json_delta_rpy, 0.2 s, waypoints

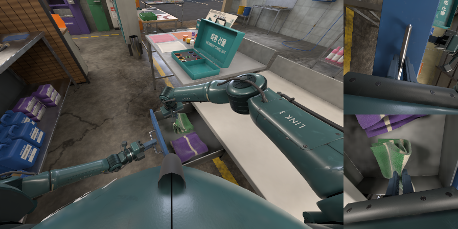R 565 -18 780, 22 -17 -96, -34 91 -24, 9. L 429 95 733, 59 -79 -17, 6 -17 98, 12. Base. Head 0 48. Camera 108 0 1312, 67 0 -74, 0 -100 0

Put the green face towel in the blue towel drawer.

{"right": {"position": {"x": -4.9, "y": 12.4, "z": -7.9}, "rotation": {"roll": 3.0, "pitch": 0.5, "yaw": 0.0}, "grip": 0.05}, "left": {"position": {"x": 0.1, "y": -0.1, "z": 0.0}, "rotation": {"roll": 0.0, "pitch": -0.1, "yaw": 0.0}, "grip": 0.00}, "head": {"pan": -0.1, "tilt": 0.0}}
